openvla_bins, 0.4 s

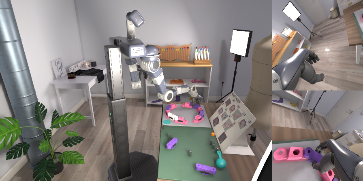R 549 136 1695, 4 93 38, 81 -25 53, 31, tips 15 22 124, 23 68 125, 6 69 125, -10 42 56, -22 42 51. L 77 -129 1984, 4 92 38, -90 20 -38, 49, tips 15 -15 124, 21 -79 125, 4 -79 125, -12 -79 122, -28 -81 109. Base. Camera 849, -4 -92 -38

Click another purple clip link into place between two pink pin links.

129 135 131 128 128 128 42 131 145 117 127 120 124 128 120 124 128 129 127 128 128 128 128 128 128 128 128 128 130 128 128 128 128 128 128 128 128 128 128 128 128 128 128 128 128 128 128
